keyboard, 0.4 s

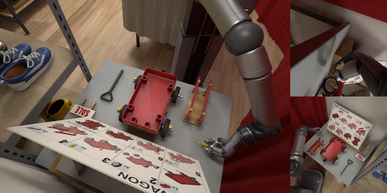R 221 617 163, -79 52 33, -40 -3 -92, 2, tips 13 29 104, 13 49 105, 6 38 52, -9 36 47. Base. Camera 653, 0 86 51, 100 0 0

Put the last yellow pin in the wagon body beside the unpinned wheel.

> a7 r34 w18 k11 e11 j3 x2
